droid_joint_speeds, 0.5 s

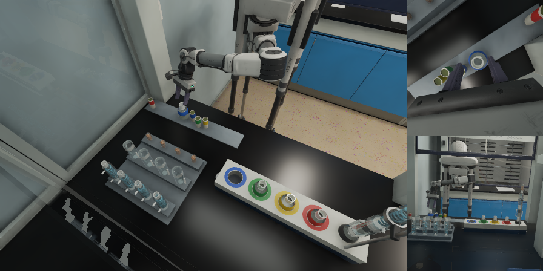R joints -31 107 93 130 99 74 -85, 615 -229 137, 33 -10 -94, -30 -95 0, 52. Torso joints 656. Base. Camera 1169 265 862, -47 -32 -82, -51 86 -4

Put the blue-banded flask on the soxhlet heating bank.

[0.06, -0.10, 0.19, 0.00, 0.21, -0.06, -0.09, 0.53, 0.000, 0.000, 0.000, 0.000]
